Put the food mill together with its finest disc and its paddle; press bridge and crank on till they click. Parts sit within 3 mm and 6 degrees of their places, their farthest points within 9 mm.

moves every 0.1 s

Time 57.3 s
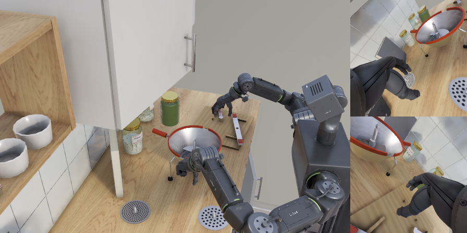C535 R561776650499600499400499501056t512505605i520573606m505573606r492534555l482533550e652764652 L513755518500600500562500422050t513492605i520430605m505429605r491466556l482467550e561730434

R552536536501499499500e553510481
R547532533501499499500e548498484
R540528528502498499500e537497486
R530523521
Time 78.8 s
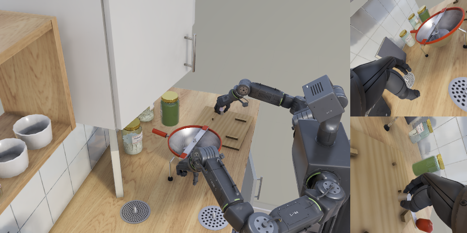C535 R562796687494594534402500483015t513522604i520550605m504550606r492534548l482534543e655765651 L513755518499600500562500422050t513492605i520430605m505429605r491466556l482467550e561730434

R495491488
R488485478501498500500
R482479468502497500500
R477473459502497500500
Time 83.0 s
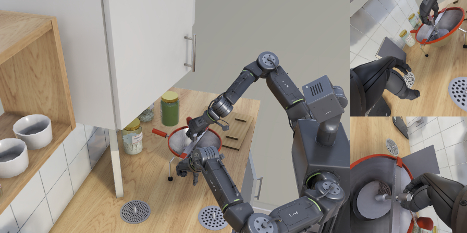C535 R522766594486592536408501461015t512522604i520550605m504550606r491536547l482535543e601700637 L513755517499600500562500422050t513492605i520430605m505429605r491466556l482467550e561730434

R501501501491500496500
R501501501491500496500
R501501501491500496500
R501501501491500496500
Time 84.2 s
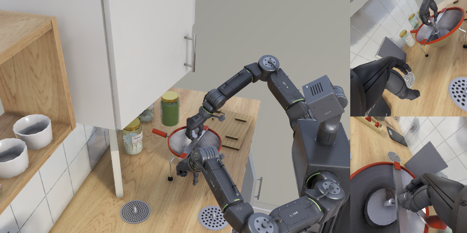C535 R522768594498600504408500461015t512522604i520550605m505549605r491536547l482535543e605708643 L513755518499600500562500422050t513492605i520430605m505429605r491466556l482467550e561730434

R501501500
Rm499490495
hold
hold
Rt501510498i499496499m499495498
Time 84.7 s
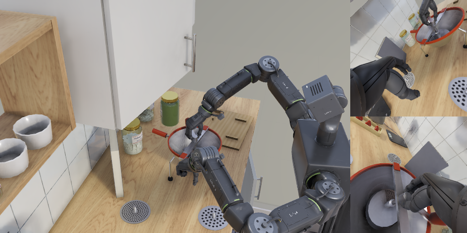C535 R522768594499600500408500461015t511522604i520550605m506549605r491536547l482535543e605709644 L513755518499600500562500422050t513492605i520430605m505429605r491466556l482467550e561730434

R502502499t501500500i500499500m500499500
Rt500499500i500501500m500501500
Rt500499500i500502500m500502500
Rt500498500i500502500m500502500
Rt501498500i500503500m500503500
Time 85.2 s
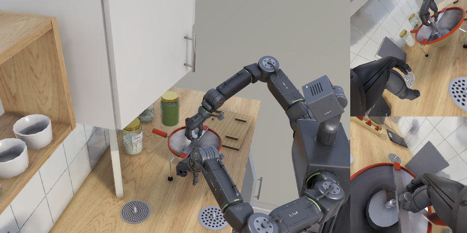C535 R522768594500600500408500461020t511519605i520552605m506551605r491536547l482535543e605709644 L513755518500600500562500422050t513492605i520430605m505429605r491466556l482467550e561730434

Rt501493500i500509500m500510500r500500501l500499503
Rt501495500r500498505
R501499500t501498500i500506500m499507500r500499504l500499505
Rt501502500l500500503
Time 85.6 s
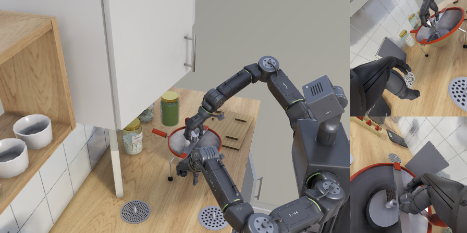C535 R522768594500600500408500461034t512514605i520560605m506561605r491534551l481534546e605709644 L513755518499600500562500422050t513492605i520430605m505429605r491466556l482467550e561730434

R502496501i500501500r500500502l500500502
R504493501l501500501
R504490501r500500502l501500501
R503488500
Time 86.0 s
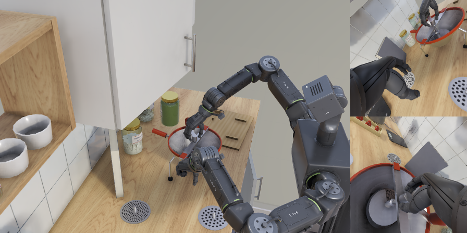C535 R522767595500600500408500461033t513516605i520561605m505562605r491534553l482534548e606709644 L513755518500600500562500422050t513492605i520430605m505429605r491466556l482467550e561730434

R502488500r500500502l500500501
R501489499
R501492499
R501495499
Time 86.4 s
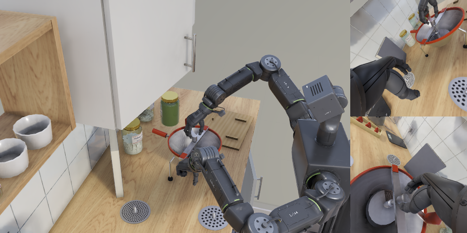C535 R522764595500600500408500461033t513516605i520561605m505562605r491534555l482534549e606708644 L513755518499600500562500422050t513492605i520430605m505429605r491466556l482467550e561730434

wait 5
R501500500
hold
hold
hold
Rt500503500i500497500m500497500l501499501
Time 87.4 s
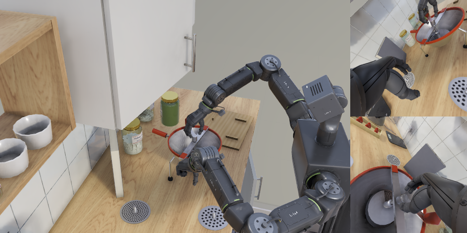C535 R522763595500600500408500461032t513517605i520561605m505562605r491534555l482534549e606708644 L513755518499600500562500422050t513492605i520430605m505429605r491466556l482467550e561730434

Rt500506500i500495500m500495500
Ri500495500
Rt500505500i500495500m500495500
Rt500505500i500495500m500495500
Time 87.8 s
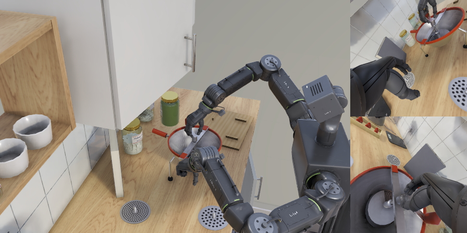C535 R522763595500600500408500461021t513522605i520556605m505557605r491534555l482533550e606708644 L513755518499600500562500422050t513492605i520430605m505429605r491466556l482467550e561730434

Rt500504500i500495500m500495500
Rt500505500i500495500m500495500
Rt500505500i500495500m500495500
Rt500505500i500494500m500499500
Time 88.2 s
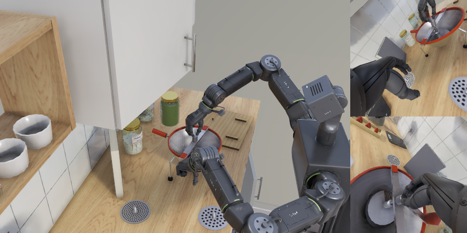C535 R522763595500600500408500461008t513528605i520549606m505550606r491534555l482533550e606708644 L513755518499600500562500422050t513492605i520430605m505429605r491466556l482467550e561730434

Rt500505500i500494500m500501500
Rt500500499i500494500
Rt500506498i499498499m500496499
Rt501511496i498496497m499493498r500500498l500500498
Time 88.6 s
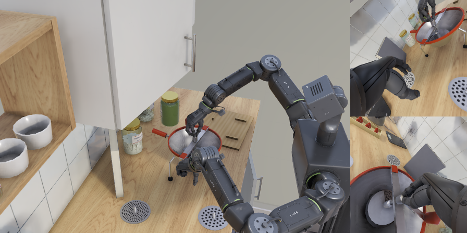C535 R522763595500600500408500461003t513532604i520544606m505549605r491534555l482533550e606708644 L513755518499600500562500422050t513492605i520430605m505429605r491466556l482467550e561730434

hold
R502501500i499496497m500496499r500500498l501500498
R502503501t500505499i499495498m500498499r500500498l501500498
R502505501t500505498i499494498m500498499r500500498
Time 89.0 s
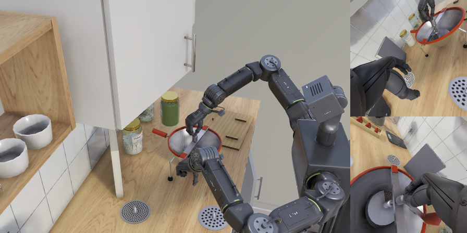C535 R522763595500600500408500461000t513538602i520545605m505545604r491534552l483533547e606708644 L513755517500600500562500422050t513492605i520430605m505429605r491466556l482467550e561730434

R502508501t501506498m500497499r500500498l500500498
R502510500t501507497i499493497m500497498r500500498l500500498
R501513501r500500498
R501515501r500500498l500501498
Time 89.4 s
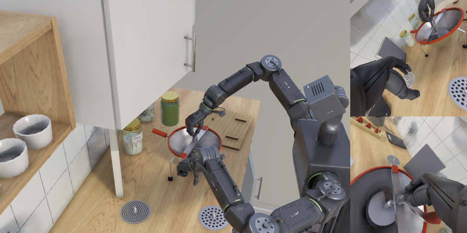C535 R522764594499600500408499461000t514540601i521546605m505544603r492534550l482533545e606708644 L514755517499600500562500422050t513492605i520430605m505429605r491466556l482467550e561730434

R501515502r500501498
hold
R501509502
R501505502
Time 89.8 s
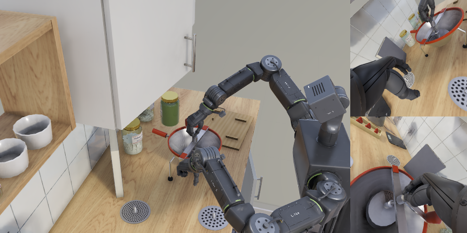C535 R522764594499600500408499461000t514540601i521546605m505544603r492535548l482534544e606708644 L514755517499600500562500422050t513492605i520430605m505429605r491466556l482467550e561730435

R501500502r500501499l500501499
R501497502
R501497502
R502497501r500501499
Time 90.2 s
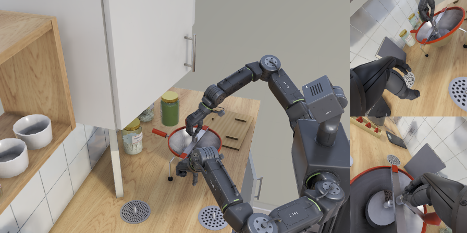C535 R522764595500600500408500461000t514540602i521545605m505544603r492536548l482535543e606708644 L513755518500600500562500422050t513492605i520430605m505429605r491466556l482467550e561730434

hold
Rt499493503i499501500m500502502r500498508l501498507
Rt499496503m500499502
Rt499498502
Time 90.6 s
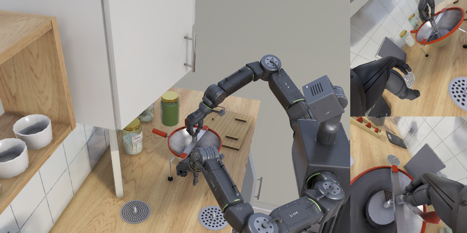C535 R523763595500600500408500461000t513536604i520546605m505545605r492534554l482533549e607708644 L513755517499600500562500422050t513492605i520430605m505429605r491466556l482467550e561730434

Rl500500502
Rt500501499i500498500m500500499
Rt500497500i500502500m500504500
Rt500488500i501509500m500511500
Rt500483501i501514501m500515501
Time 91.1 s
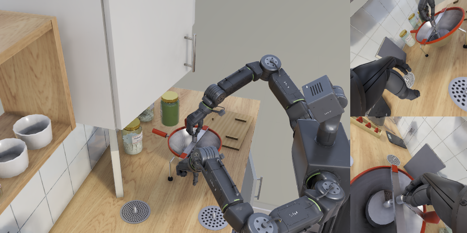C535 R522763595500600500408500461004t513532604i520548605m505549605r492534555l482533550e607708644 L513755518500600500562500422050t513492605i520430605m505429605r491466556l482467550e561730434

Rt500485500i500512500
Rt500492500
hold
hold
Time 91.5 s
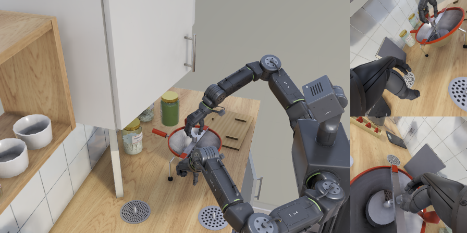C535 R522763595500600500408500461029t513518605i520560605m505560606r492534555l482533550e607708644 L513755518499600500562500422050t513492605i520430605m505429605r491466556l482467550e561730434

R501499501
R498499507500502500500
R495500513500505500500
R494503515500505499500
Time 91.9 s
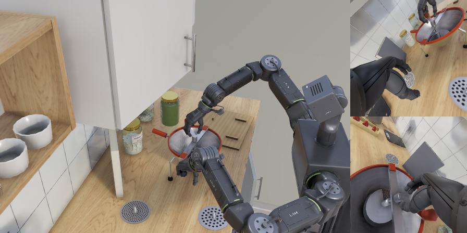C535 R522763597500600500407500463030t513518605i520560605m505560606r492534555l482533550e607708645 L513755517499600500562500422050t513492605i520430605m505429605r491466556l482467550e561730434

R496506513500504499500
R498509508500503500500
R500510503
R501507500
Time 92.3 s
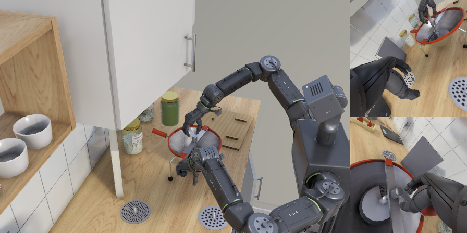C535 R520766600500600500406500467030t513518605i520560605m505560606r492534555l482533550e607709645 L513755518499600500562500422050t513492605i520430605m505429605r491466556l482467550e561730434

hold
hold
hold
Rt500504500i500498500m500496499
Rt500506500i500496500m500494499
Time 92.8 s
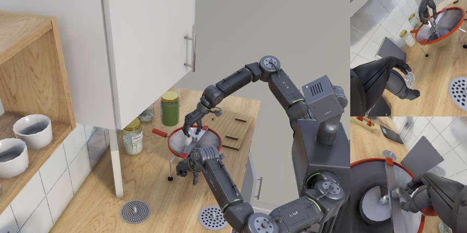C535 R520767600500600500406500467026t513520605i520559605m505558605r492534555l482533550e606709645 L513755518499600500562500422050t513492605i520430605m505429605r491466556l482467550e561730434

hold
Rt500505500i500496500m500496500
Rt500504500i500496500m500496500
Rt500504500i500496500m500496500
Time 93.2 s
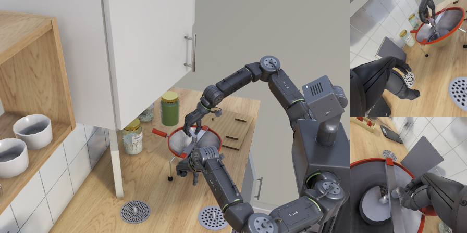C535 R520767600500600500406500467016t513525605i520554605m505553605r492534555l482533550e606709645 L513755518499600500562500422050t513492605i520430605m505429605r491466556l482467550e561730434

Rt500499500i500496500m501500500
Ri500496500m500501500
hold
Rt500508498i499498499m500497499l500500499
R502500500t501514496i499496498m500494498r500500498l500500498
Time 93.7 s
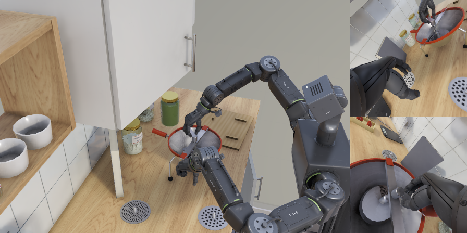C535 R520767600500600500406500467014t513526604i520552605m505552605r492534555l482533550e606709645 L513755518500600500562500422050t513492605i520430605m505429605r491466556l482467550e561730434

Rt501517495i499494498m500492497
Rr500500497l501500498
Rl501501498
Ri498493497r500500498
Rr500500498l500500498
hold
Rm499493497r500500498l500500498
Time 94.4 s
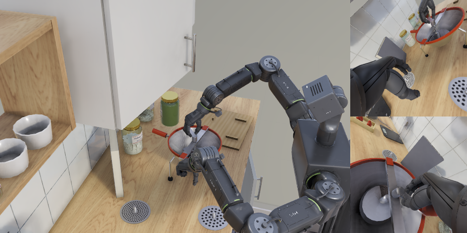C535 R520767600500600500406500467012t513527604i519552605m506552605r492534550l482533545e607709645 L513755518499600500562500422050t513492605i520430605m505429605r491466556l482467550e561730434

hold
R501498499501500500500i500493498r500500498l500501498
R501498499502500501500
R501497499503500501500e498500499
R502496498503500502500r500501499l500501499
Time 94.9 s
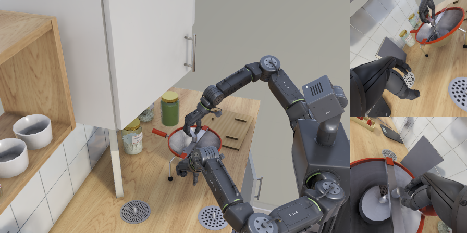C535 R520767600500600502406500467012t513527604i520551605m505552605r492534548l482534543e606709645 L513755518500600500562500422050t513492605i520430605m505429605r491466556l482467550e561730434

R502496498504500502500
R502495498
R502496498504500501500
R502496498503500501500r499501499
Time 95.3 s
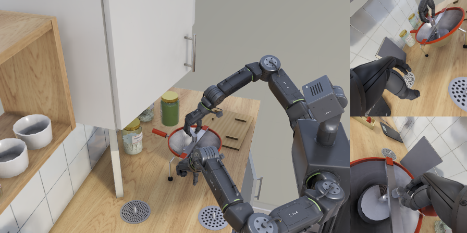C535 R520766600498600506406500467012t513527604i520551605m505552605r492535548l482535543e606708644 L513755518499600500562500422050t513492605i520430605m505429605r491466556l482467550e561730434

R501497499503500501500
hold
hold
hold
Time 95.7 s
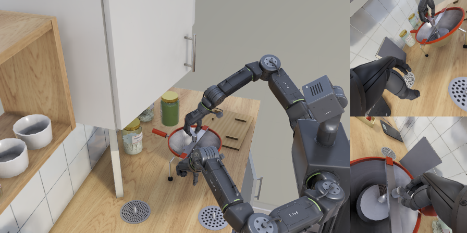C535 R520765600497600508406500467012t513527604i520551605m505552605r491535547l482535543e606707644 L513755518499600500562500422050t513492605i520430605m505429605r491466556l482467550e561730434

R502499499501500500500
R502500499502500500500
R502503499
R501505499
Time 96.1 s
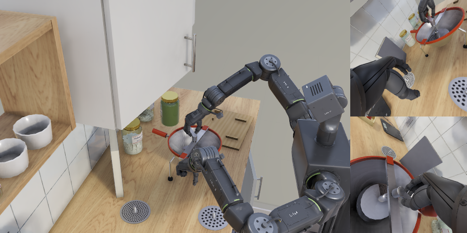C535 R520766600498599510406501467012t513527604i520551605m505552605r491535547l482535543e606707644 L513755518499600500562500422050t513492605i520430605m505429605r491466556l482467550e561730434

R501505499
hold
hold
R502500500
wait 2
Rt501507498i499497499m500496498
R501501500t499500500i500499500m500499500
Rt500499500i500501500m500501500
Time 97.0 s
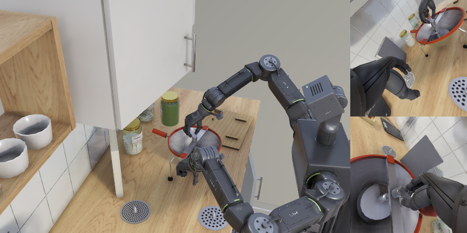C535 R520767600498599510406501467013t512526604i520552605m505552605r491535547l482535543e606707644 L513755518499600500562500422050t513492605i520430605m505429605r491466556l482467550e561730434

Rt500499500i500502500m500502500
Rt500498500i500502500m500503500
Rt500498500i500503500m500503500
Rt500492500i500509500m500508500r500500502l500499503
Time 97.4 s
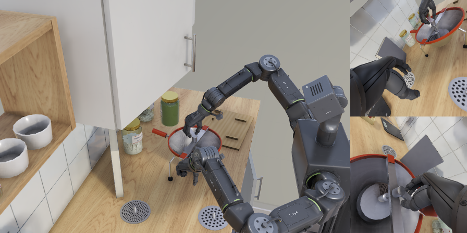C535 R520767600498599510406501467019t512524605i520554605m505555605r491535547l482535543e605707644 L513755518499600500562500422050t513492605i520430605m505429605r491466556l482467550e561730434

Rt500487500i500514500m500513500r500499503
Rt500483500i500517500m500516500r500499506l501498505
R502498499t500486500i500513500m500514500l500500503
R502491499m500508500r500500502l500500502
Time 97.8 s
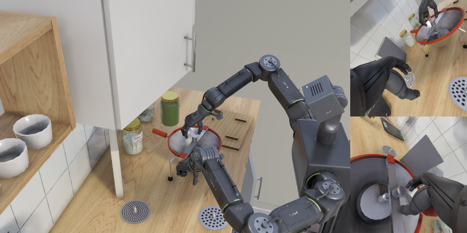C535 R520767600498599510406501467053t512507605i520572605m505572605r491534552l482533548e605707644 L513755518499600500562500422050t513492605i520430605m505429605r491466556l482467550e561730434

R503483499r500500502l500500501
R508473498
R515467498r500500502l501500501
R525465496
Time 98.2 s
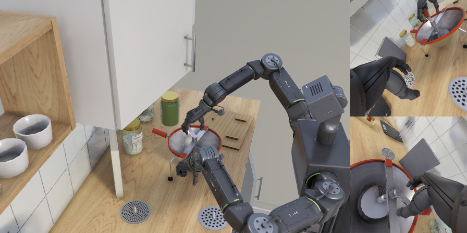C535 R522760600498599510406501467059t512503605i520575605m505575605r491534554l482533549e608705644 L513755518500600500562500422050t513492605i520430605m505429605r491466556l482467550e561730434

R533466495l500500501
R536471495
R534476495
R527482496
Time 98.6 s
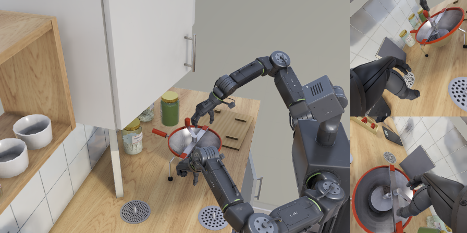C535 R533750598497599510406500467059t512503605i520575605m505575605r491534555l482533550e617704646 L514755518499600500562500422050t513492605i520430605m505429605r491466556l482467550e561730434

R520487497
R512492498
R507496498
hold
